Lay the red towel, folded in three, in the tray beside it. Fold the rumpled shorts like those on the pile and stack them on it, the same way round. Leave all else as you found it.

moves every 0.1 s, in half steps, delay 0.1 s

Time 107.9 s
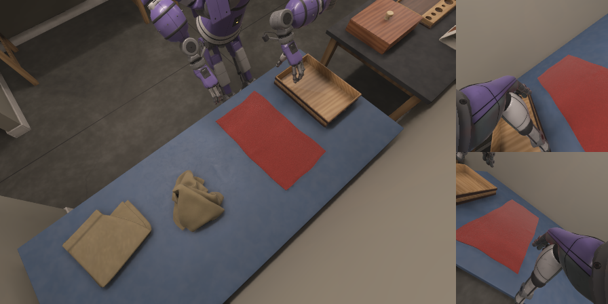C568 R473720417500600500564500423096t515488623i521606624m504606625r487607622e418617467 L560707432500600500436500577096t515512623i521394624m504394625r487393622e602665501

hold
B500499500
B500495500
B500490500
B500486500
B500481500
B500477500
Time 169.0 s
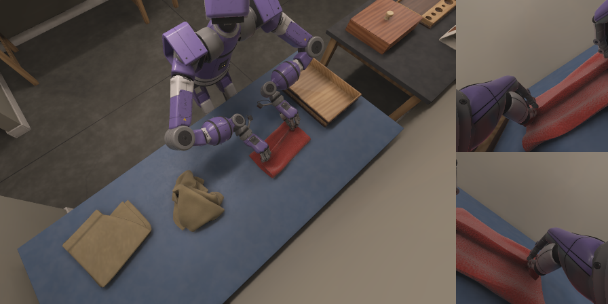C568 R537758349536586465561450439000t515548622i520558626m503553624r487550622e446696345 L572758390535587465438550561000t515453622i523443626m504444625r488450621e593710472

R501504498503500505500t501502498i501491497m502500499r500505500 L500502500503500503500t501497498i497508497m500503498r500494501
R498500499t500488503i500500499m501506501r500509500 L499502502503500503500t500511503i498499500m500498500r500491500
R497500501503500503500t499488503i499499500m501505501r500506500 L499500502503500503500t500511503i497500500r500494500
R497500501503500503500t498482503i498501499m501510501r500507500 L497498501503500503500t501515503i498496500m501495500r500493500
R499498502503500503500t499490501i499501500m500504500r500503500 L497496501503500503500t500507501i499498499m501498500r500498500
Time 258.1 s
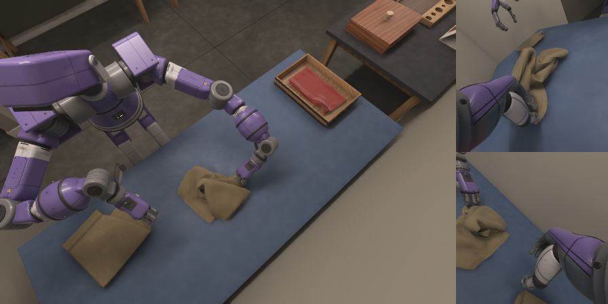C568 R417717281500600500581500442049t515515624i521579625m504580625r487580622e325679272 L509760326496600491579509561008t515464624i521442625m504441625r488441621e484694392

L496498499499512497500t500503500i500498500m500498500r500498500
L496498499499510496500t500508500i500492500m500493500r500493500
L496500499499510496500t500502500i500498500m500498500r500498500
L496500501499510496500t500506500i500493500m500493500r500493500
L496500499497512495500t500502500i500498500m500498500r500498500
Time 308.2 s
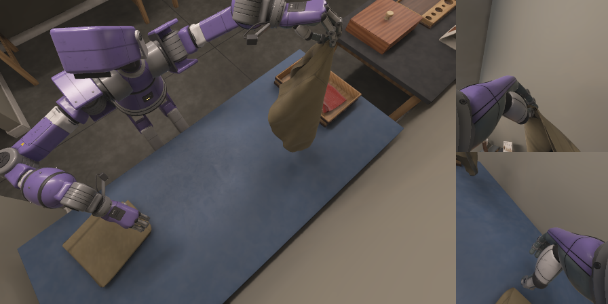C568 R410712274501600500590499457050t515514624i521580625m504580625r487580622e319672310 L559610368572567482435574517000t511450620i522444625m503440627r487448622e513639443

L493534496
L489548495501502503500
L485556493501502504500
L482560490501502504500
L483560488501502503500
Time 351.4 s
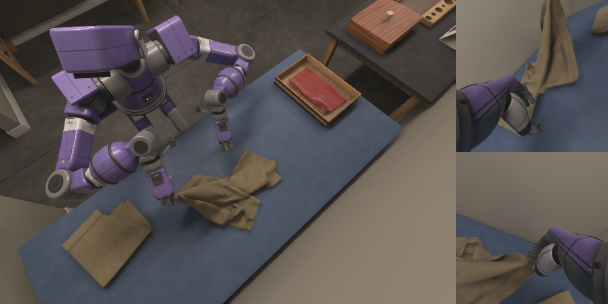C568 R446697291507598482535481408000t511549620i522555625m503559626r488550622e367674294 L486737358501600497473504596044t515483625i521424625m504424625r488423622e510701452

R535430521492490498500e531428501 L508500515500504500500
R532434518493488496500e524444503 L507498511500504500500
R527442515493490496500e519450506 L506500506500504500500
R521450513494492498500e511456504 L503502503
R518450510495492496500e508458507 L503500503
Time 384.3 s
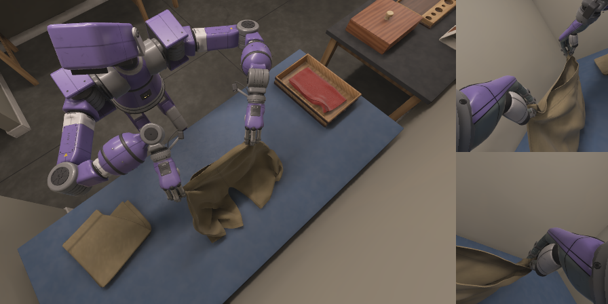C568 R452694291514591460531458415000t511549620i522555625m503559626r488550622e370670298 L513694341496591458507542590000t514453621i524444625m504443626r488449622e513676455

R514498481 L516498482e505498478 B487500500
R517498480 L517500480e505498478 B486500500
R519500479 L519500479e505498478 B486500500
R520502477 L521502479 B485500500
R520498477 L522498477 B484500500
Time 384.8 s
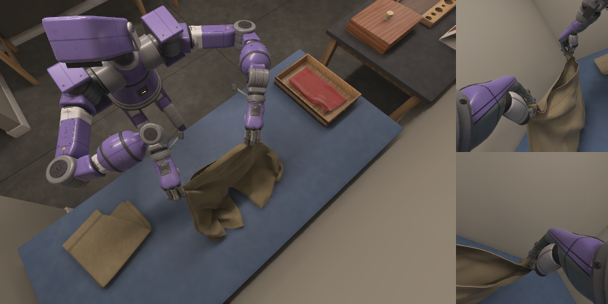C568 R452694291514591460531458415000t511549620i522555625m503559626r488550622e368670303 L513694341496591458507542590000t514453621i524444625m504443626r488449622e510676455

R519498479 L520498477 B484500500
R520500477 L520498477 B484500500
R520500475 L522500475 B484500500
R520500475e510494501 L522500475 B483500500
R520498477e512492502 L520498477 B483500500
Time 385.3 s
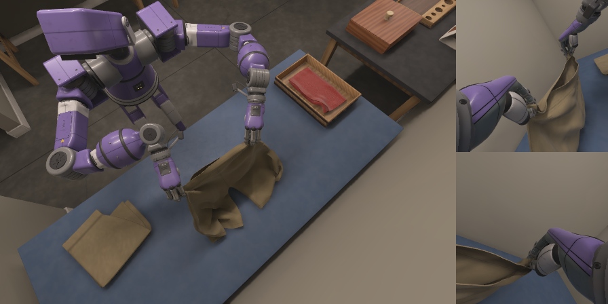C568 R452694291514591460531458415000t511549620i522555625m503559626r488550622e365671310 L513694341496591458507542590000t514453621i524444625m504443626r488449622e506677454

R519498479e514496502 L519498479 B484500500
R520498477 L521498479 B485500500
R520500477 L520502477 B486500500
R517498478 L517500478 B486500500
R516500482 L516500482 B486500500
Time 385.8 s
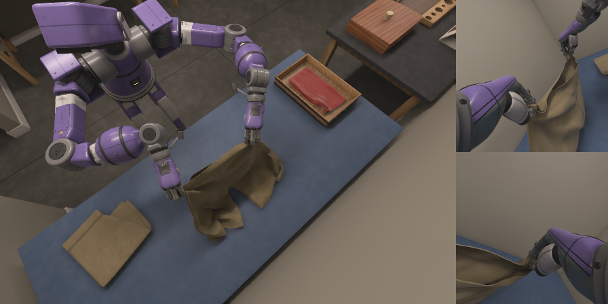C568 R452694291514591460531458415000t511549620i522555625m503559626r488550622e363670318 L512694341496591458507542590000t514453621i524444625m504443626r488449622e499678452

R514500483 L515498484 B488500500
R514500483 L515498484 B489500500
R513500485 L515500486 B490500499
R512500487 L512500487 B491500500
R507498490 L507498490 B493500500
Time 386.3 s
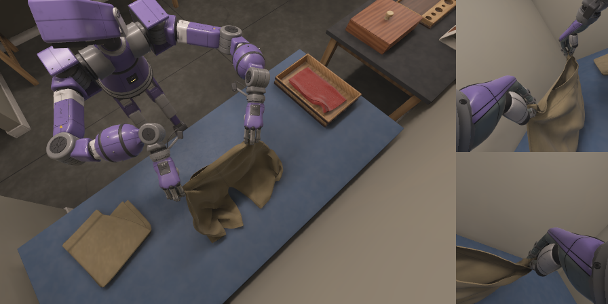C568 R451694292514591460531458415000t511549620i522555625m503559626r488550622e362670324 L512694342496591458507542590000t514453621i524444625m504443626r488449622e495678451

R507498492 L507498492 B495500500
R506500494 L506500494 B496500500
R504500495 L506500495
B499500500
L500500500
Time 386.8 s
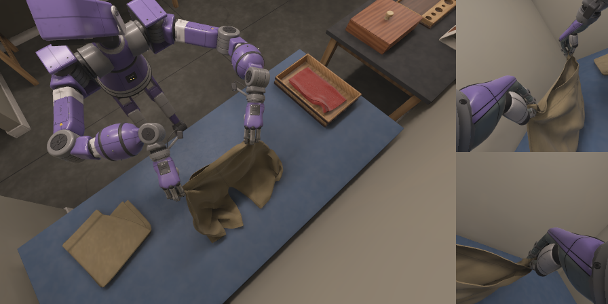C568 R451694292514591460531458415000t511549620i522555625m503559626r488550622e362670325 L512694342497591458507542590000t514453621i524444625m504443626r488449622e493678451

hold
hold
hold
hold
hold
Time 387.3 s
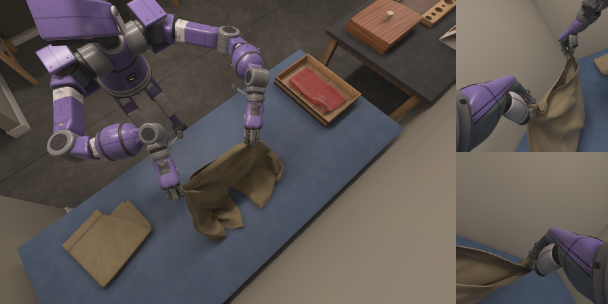C568 R451694292514591460531458415000t511549620i522555625m503559626r488550622e362670325 L512694341497591458507542590000t514453621i524444625m504443626r488449622e493678451

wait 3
R496506505502500501500 L496506505503500499500
R490514512504500501500 L490514514504500499500
R484524518504500501500 L483524520504500499500
R478530525506502502500 L480530525504500499500
R475536528508502502500 L477536528506500500500
R473540532510500503500 L473540532511502499500
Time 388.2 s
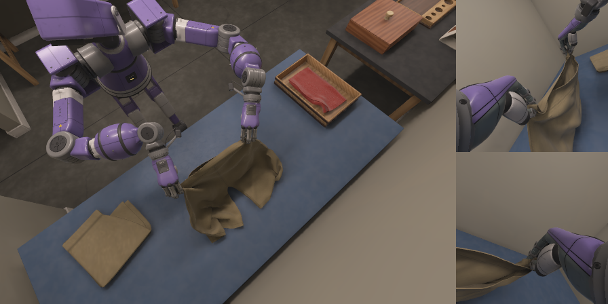C568 R448700296513592464530461413000t511549620i522555625m503559626r488550622e358674325 L508700346497592461507539592000t514453621i524444625m504443626r488449622e494680457

R468546534509502505500 L470546535511502499500
R465550537509502505500e480516498 L467550540511502499500
R464556541511502504500e476516497 L462554543511504499500
R461558545511500504500 L461558545511504499500
R461560545511500505500 L461560545510502501500
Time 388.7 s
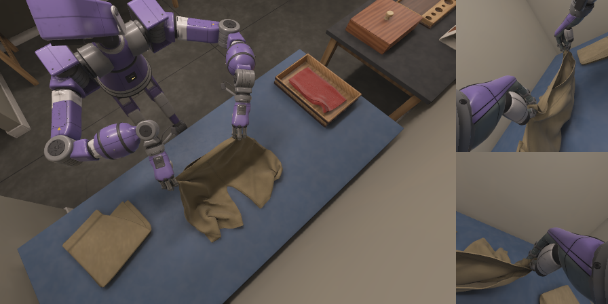C568 R439714307510595472531470410000t511549620i522555625m503559626r488550622e352680324 L499714357498596470510530595000t514453621i524444625m504443626r488449622e493683468

R464554543510502503500 L462554543510502501500e495500536
R462556543510502503500 L462556543511502499500
R464554541509502505500 L464552541511502499500
R465554539509502505500 L464554541511504499500
R465554539510502503500 L464554541511504499500
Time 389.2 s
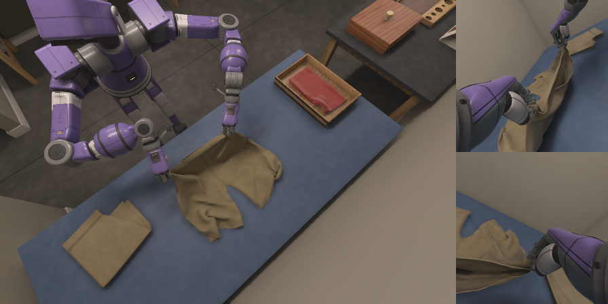C568 R429729319507598480530479407000t511550620i522555625m503559626r488550622e346687325 L489729369498598479512521597000t514453621i524444625m504443626r488449622e492684477

R465552539510504503500e484522504 L465552539509502499500
R465552539509504505500e488520505 L465552539509502499500
R465552539509502505500e486524506 L465552539510502501500
R467550538510502503500e483526507 L465550537510502501500
R467550538510502503500e485526508 L467550538509504499500
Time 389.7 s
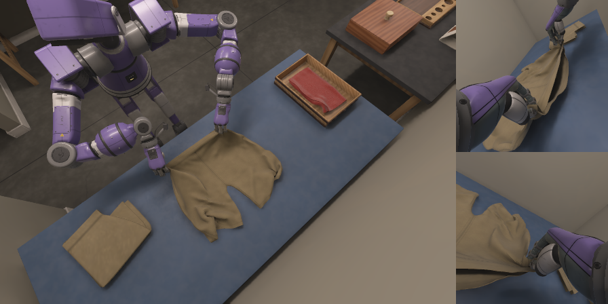C568 R419744331504599488528488405000t511550620i522555625m503559626r488550622e342694327 L480744381498599488514512598000t514453621i524444625m504443626r488449622e490686483

R467548538508504502500e488526511 L468548536507504498500
R470546535508504502500e491524510 L470546535507504498500
R474540530508504502500 L474538530506504500500
R478532523 L478532523506504502500
R485524516501502503500 L484524518504502499500
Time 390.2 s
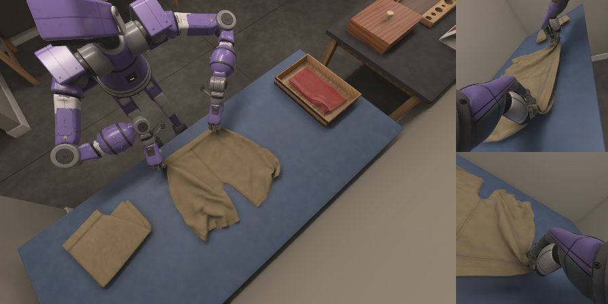C568 R411756340502600495525495403000t511550620i522555625m503559626r488550622e339700329 L472756390499600494518506598000t514453621i524444625m504443626r488449622e488688487

R490518512503500503500 L490518514504500499500
R493512508 L493512508
hold
L497502501
R500500500
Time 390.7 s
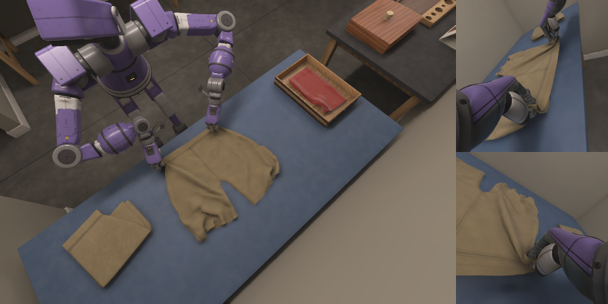C568 R409759343500600497525497403000t511550620i522555625m503559626r488550622e339702330 L470759393499600497518504598000t514453621i524444625m504443626r488449622e488689488

hold
Lt506472484
L502502501500502500500t504480490i496517493m500510496r500499500
L501504503t502497499i497506497m500504498r500495500
L503504505500502500500t502510503i498498500m500499500r500492500
L504506508500504500500t502511503i499499500
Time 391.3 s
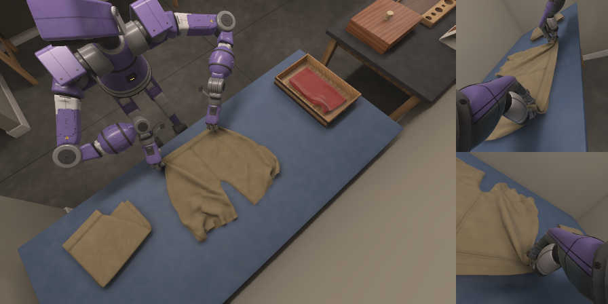C568 R409759343500600497525497403000t511550620i522555625m503559626r488550622e339702330 L470760393499600496519504598000t513456622i522442626m503442626r488445622e488689488

L504506508t502515502i499496499m501496499r500492500
L504504508500502500500t501508501i499498500m501498499r500497500
L503502509500504500500t500506500i500493499m501494499r500495500
L503500509t500501500i500495500m500497500r500497500
L503498509500502500500t500504500i500492500m500495501r500495500
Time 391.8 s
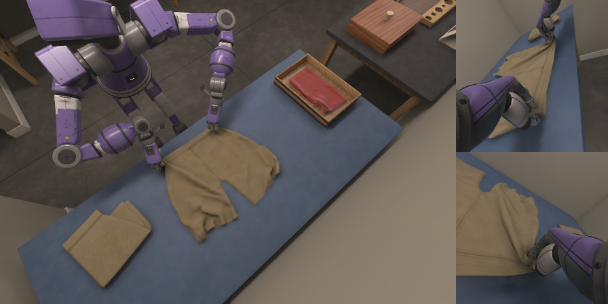C568 R409759343500600497525497403000t511550620i522555625m503559626r488550622e339702330 L471761395499600496522504597018t515470624i521437625m505437625r488437622e488688489

L503498511500504500500t500503500i500494500
L503498509t500505500i500492500m500495500r500495500
L506496508500502500500t500503500i500498500m500498500r500497500
L508490509500504500500t500506500i500498500m500495500r500494500
L510482509t500504500i500501500m500497500r500497500
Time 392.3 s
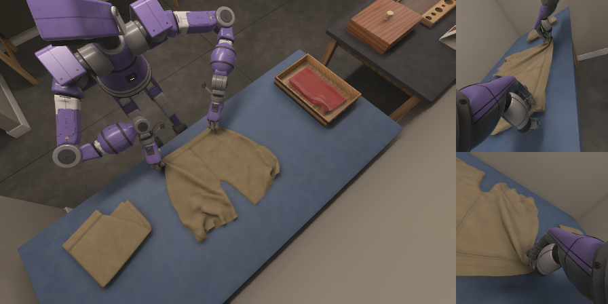C568 R409759343500600497525497403000t511550620i522555625m503559626r488550622e339702330 L472760398499600496525504597030t515475624i521428625m504431626r488431622e487687491

L512472510500502500500t500506500i500496500m500494500r500494500
L516464509t500502500i500499500m500498500r500498500
L524460503499504497500t500504500i500497500m500497500r500497500
L533458494497504495500r500498500
L546456479497504495500i500498500m500498500
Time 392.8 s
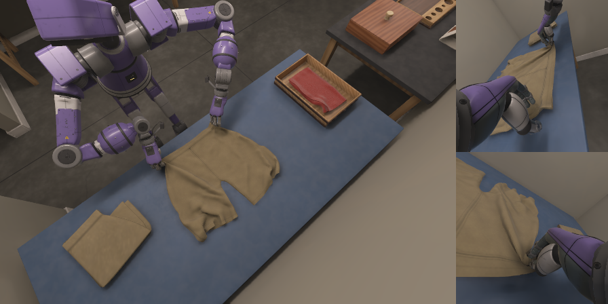C568 R409759343500600497525497403000t511550620i522555625m503559626r488550622e339702330 L477751399500600495528504596040t515481624i521426625m504426626r487425622e487682495

L556458467495504496500
L562464461495504496500r500499500e514496469
L566470456495504494500
L563480451496506492500
L565488447494506494500
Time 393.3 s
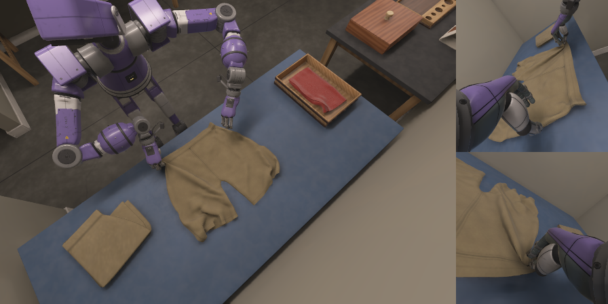C568 R409759343500600497525497403000t511550620i522555625m503559626r488550622e339702330 L493742389504600491532507595043t515482624i521424625m504424626r487423622e489681488

L568492442494506494500
L569494438494506492500
L573494433494504492500
L571496434494504492500
L568498437494506492500e501510416
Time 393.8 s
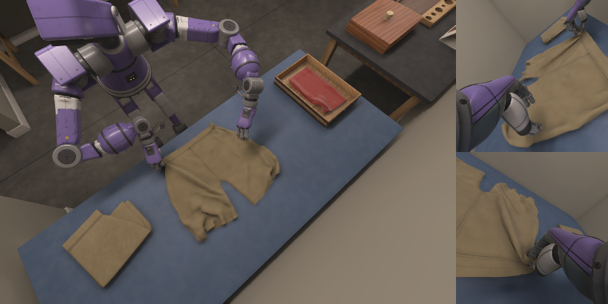C568 R409759343500600497525497403000t511550620i522555625m503559626r488550622e339702330 L512740372509599485538510592043t515482624i521424625m504424626r487423622e492687470

L564498440494506492500e497504415
L561502444494504492500e492504412
L556504446494502492500e485502405
R500500500 L547504456494502492500e483498413
L533508468496502492500
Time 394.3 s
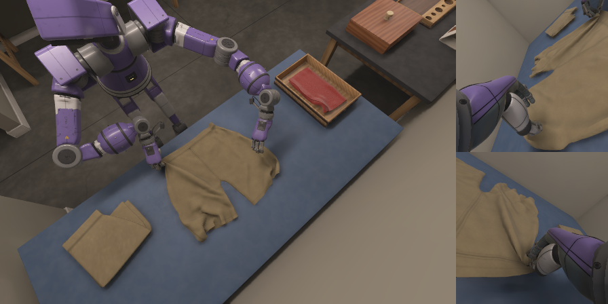C568 R409759343500600496525496403000t511550620i522555625m503559626r488550622e339702330 L528739355513597479543514589043t515482624i521424625m504424626r487423622e490688445

L520506483
L506500494
hold
L500500500500500500500
hold
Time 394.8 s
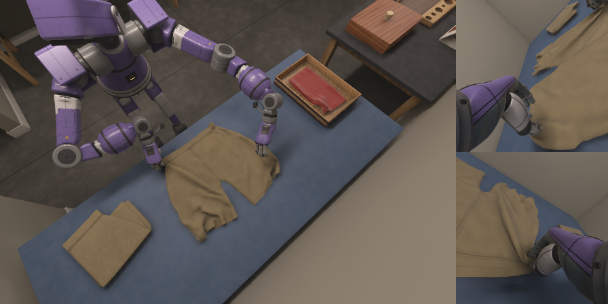C568 R409759343500600497525497403000t511550620i522555625m503559626r488550622e339702330 L532740352516596477544514589043t515482624i521424625m504424626r487423622e487688435

hold
hold
L501500503
R502500501 L501500504 B500500499
L503500505 B500501497
R502500501500498500500 L502500507500498500500 B500501496
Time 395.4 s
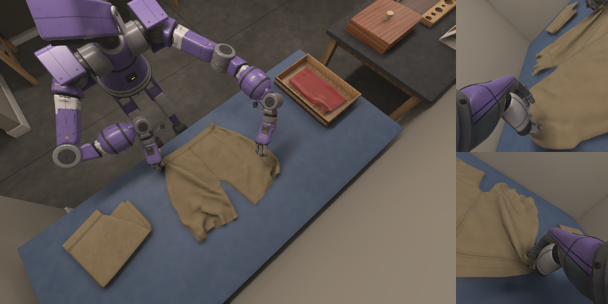C568 R409760343500600497525497403000t511550620i522555625m503559626r488550622e339702330 L532740352516596477544514589043t515482624i521424625m504424626r487423622e487688435

R504500501 L503500509 B501502496
R503500503500498500500 L504502514500498500500 B501502495
R506500502500498500500 L503500511500498500500 B501502493
R508500502500496500500 L504500516500496500500 B501502492
R505500504500496500500 L504500516 B501503492
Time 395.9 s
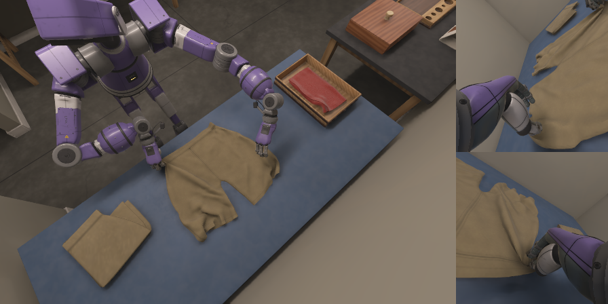C568 R409760342501600497525497403000t511550620i522555625m503559626r488550622e338702331 L532740352516596477544514589043t515482624i521424625m504424626r487423622e490689438

R507500504500496500500 L507500519500496500500 B500503491
R509500505500496500500 L506500521500496500500 B501503490
R508500502500496500500 L507500523500496500500 B501503489
R508500502500496500500 L507500523500496500500 B501504488
R509500505500494500500 L509500526500494500500 B501504488
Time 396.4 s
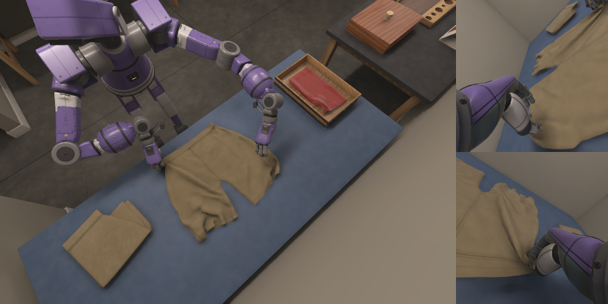C568 R409760342501600496525496403000t511550620i522555625m503559626r488550622e336702333 L532740352516596478544513589043t515482624i521424625m504424626r487423622e494689441

R511500505500494500500 L508500528500494500500 B502505487
R511500505500494500500 L508500530499494502500 B502505486
R513500504500494500500 L510500530500494500500 B501505484
R513500504500494500500 L509500532500494500500 B501505483
R513500506501494498500 L508500536500494500500 B502505483
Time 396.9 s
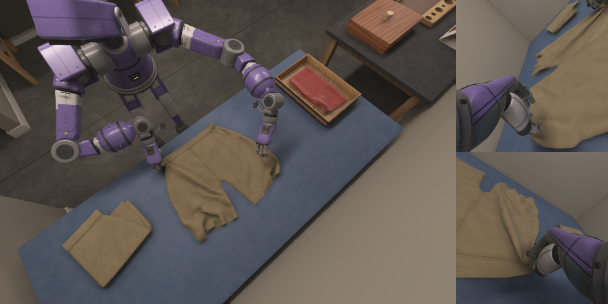C568 R409760343500600496525496403000t511550620i522555625m503559626r488550622e335702336 L532740352516596477544514589043t515482624i521424625m504424626r487423622e498689445

R513500506501492498500 L510500536500494500500 B502505483
R515500505500492500500e512494495 L512500535500494500500e507490540 B502506482
R515500507500492500500 L511500539500492500500 B502506481
R515500507500492500500 L511500539499492502500 B502506481
R515500507500492500500 L511502539499492502500 B502507480
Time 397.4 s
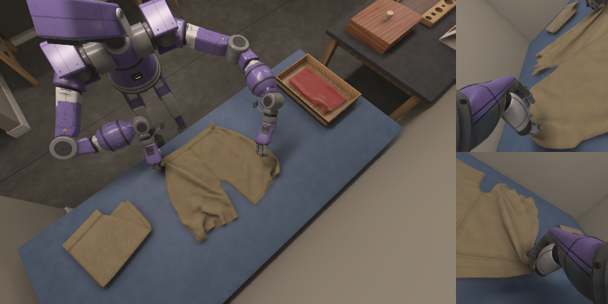C568 R409760343501600497526496403000t511550620i522555625m503559626r488550622e333702339 L532740353516596477544514589043t515482624i521424625m504424626r487423622e503688448

R515500507500492500500 L512500541500492500500 B502507479
R517500507500492500500 L514500544500492500500 B502507479
R517500507500492500500 L512500543500492500500 B502507478
R517500507500492500500 L511500545500492500500 B502507478
R519500508500490500500 L513500546500490500500 B503507477
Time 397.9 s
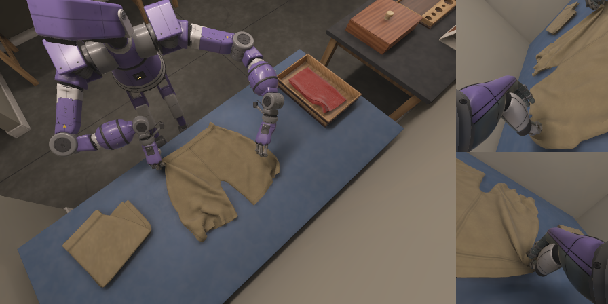C568 R409760343501600496525496403000t511550620i522555625m503559626r488550622e332702343 L532740352516596477544514589043t515482624i521424625m504424626r487423622e508686450

R519500508500490500500 L514500548500490500500 B503507477
R519500508500492500500 L513502546500490500500 B502508477
R519500508500490500500 L512500548500490500500 B502508476
R519498508500490500500 L514500550499492502500 B503508475
R519500508500490500500e514494494 L514500548501492503500 B503508476
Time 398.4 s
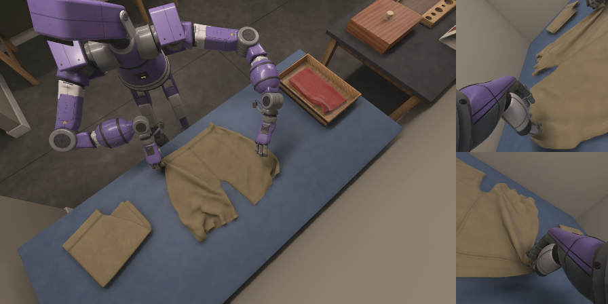C568 R409759343501600496525496403000t511550620i522555625m503559626r488550622e330703348 L532740353516596477544514589043t515482624i521424625m504424626r487423622e514681452

R519500506500490500500 L513500546502490501500 B502508476
R519500508500490500500 L514500550500490500500 B502508475
R518500510500490500500 L513500552500490500500 B503508475
R519500508502490501500 L514500550500490500500 B503508475
R519500506502490501500 L514502548500490500500 B503508475
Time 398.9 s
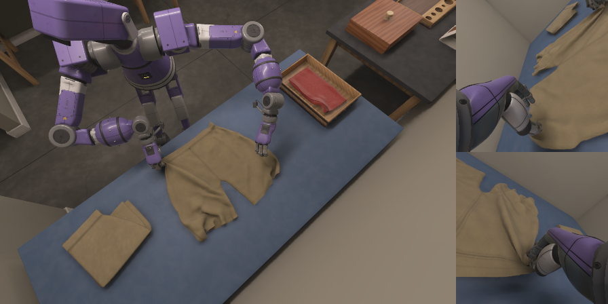C568 R409760343501600496525496403000t511550620i522555625m503559626r488550622e329702352 L532740353516596477544514589043t515482624i521424625m504424626r487423622e518676452

R520500508500490500500 L514500550500490500500 B502508475
R520500510498490499500 L514500550500490500500 B502508475
R518500510500490500500 L514500550502492501500 B503508476
R519500508500490500500 L514500550502492501500 B503508475
R519500506500490500500 L514500548500490500500 B503508475
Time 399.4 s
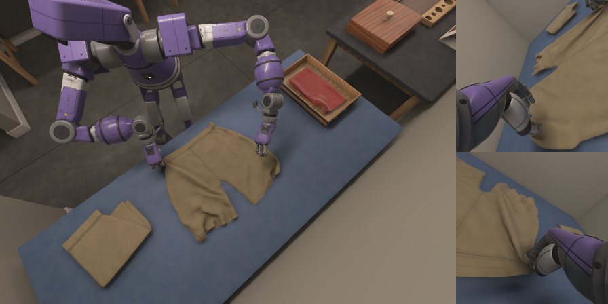C568 R409760343501600497525496403000t511550620i522555625m503559626r488550622e328703358 L532740352516596477544514589043t515482624i521424625m504424626r487423622e523666449

R519500508500490500500e512494495 L514500550500490500500 B502508475
R519500508500492500500e512494495 L514500550500490500500 B502507476
R519500508501492498500e512498495 L514500548500490500500 B502507476
R518500510501490498500 L512500548500490500500 B503508476
R519500508500490500500 L512500548500492500500 B503508476
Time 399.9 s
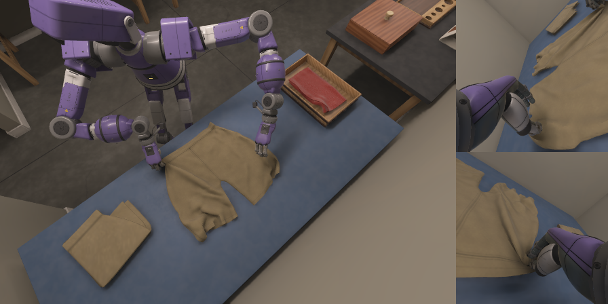C568 R409760343501600497525496403000t511550620i522555625m503559626r488550622e327702361 L531740352516596477544514589043t515482624i521424625m504424626r487423622e525660446

R519500508500490500500 L515500546502492501500 B503508476
R517500507500490500500 L513500546502490501500 B502507477
R517500507500490500500 L513500546500490500500 B502507478
R517500507500492500500 L512500543500492500500 B502507479
R517500507500492500500 L512502543500492500500 B502507478
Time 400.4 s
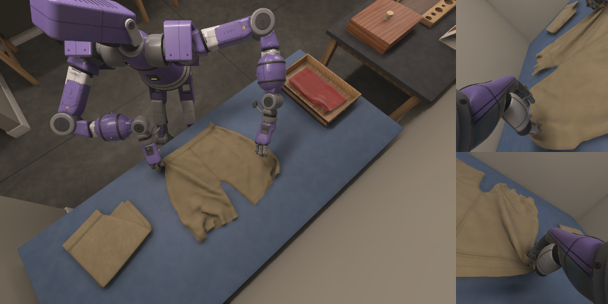C568 R409760343501600496525496403000t511550620i522555625m503559626r488550622e327702366 L531740352516596477544514589043t515482624i521424625m504424626r487423622e526655444

R517500507500492500500 L512502541500492500500 B502507479
R515500507500492500500 L511500539499492502500 B502506480
R515500507500492500500 L511500539500492500500 B502506480
R515500507500492500500 L511500539500492500500 B502506481
R513500504500494500500 L510500536502494501500 B502506482
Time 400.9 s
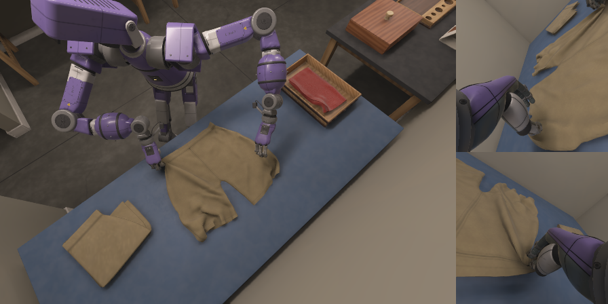C568 R409760343501600496525496403000t511550620i522555625m503559626r488550622e326703369 L531740352516596477544514589043t515482624i521424625m504424626r487423622e527655443

R513500504500494500500 L510500536502494501500 B502506482
R513500506500494500500 L511500533500494500500 B502506483
R513500506500492500500 L509500532500494500500 B502505484
R511498505500494500500 L510500530500494500500 B501505485
R510498503500494500500e506492494 L508500530500494500500 B501505485
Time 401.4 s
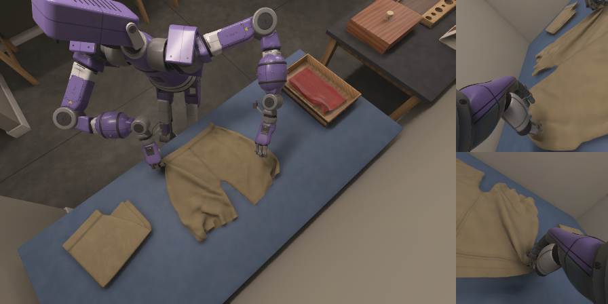C568 R409760343501600496525496403000t511550620i522555625m503559626r488550622e327703373 L531740352516596477544514589043t515482624i521424625m504424626r487423622e527654442

R511500504500494500500 L508500528500494500500 B501504486
R510500503502494501500 L507500525500494500500 B502504487
R507502504 L506500523500496500500 B502504488
R507500504500496500500 L508500521500496500500 B501504489
R509500505 L507500519500496500500 B501503490
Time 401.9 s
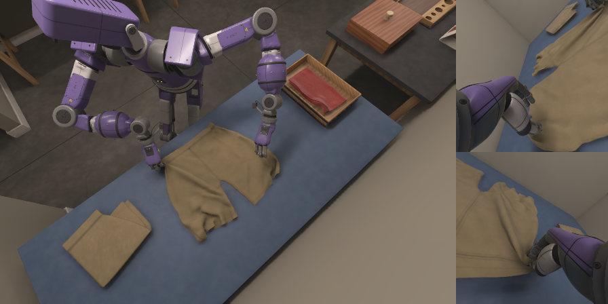C568 R409760342501600497524497403000t511550620i522555625m503559626r488550622e327702374 L531740352516596477544514589043t515482624i521424625m504424626r487423622e527654442

R509498505500496500500 L504500520500496500500 B501503491
R506500502500496500500 L503500518 B501502492
R504500501 L504500514500498500500 B500502493
R503500503500498500500 L505500512500496500500 B500502494
R503500503500498500500 L503500511 B501502495
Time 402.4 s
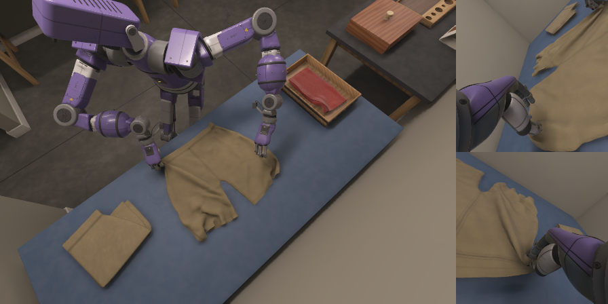C568 R409760343501600497524497403000t511550620i522555625m503559626r488550622e327702376 L531740352516596477544514589043t515482624i521424625m504424626r487423622e527654442

R504500501500498500500 L503500509e497492503 B501502495
L503500505e498494499 B500501496
R502500501 L503500505e499498502
L501500504500498500500e499500504 B500500499
L499500502
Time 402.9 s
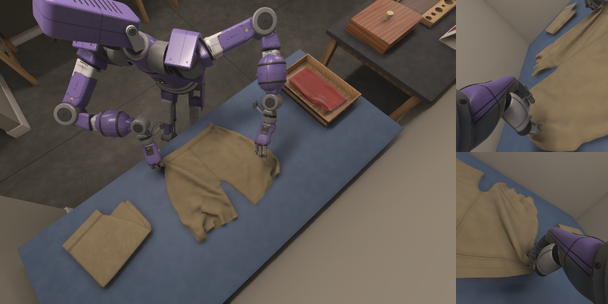C568 R409759343501600496524496403000t511550620i522555625m503559626r488550622e327702377 L531740352516596477544514589043t515482624i521424625m504424626r487423622e527653441

hold
hold
hold
L503500497
L509502492500502500500
L517502486503504499500e507514490
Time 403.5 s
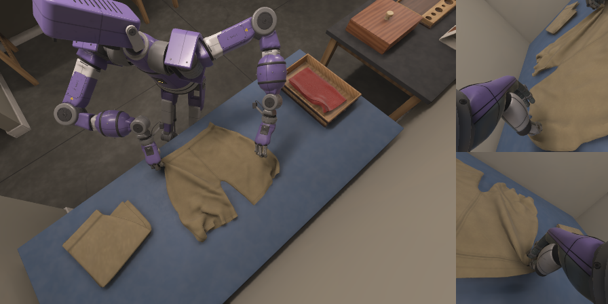C568 R409759343501600497524496403000t511550620i522555625m503559626r488550622e327702377 L531740352516596477544514589043t515482624i521424625m504424626r487423622e527653441

L525502480504506499500t500501500i500499500m500499500e511520485
L536504471504506499500
L542506467505508497500
L544506465505508497500
L545504464505508497500r500499500
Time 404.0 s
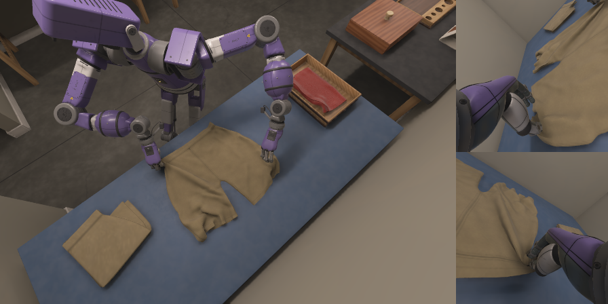C568 R409760343501600497524496403000t511550620i522555625m503559626r488550622e327702377 L539742345516597480549510586045t515483624i521423625m504423626r487423622e530658435

L545504464505510497500
L544506465505508497500
L536506471505506497500
L530504478505506497500
L519502485
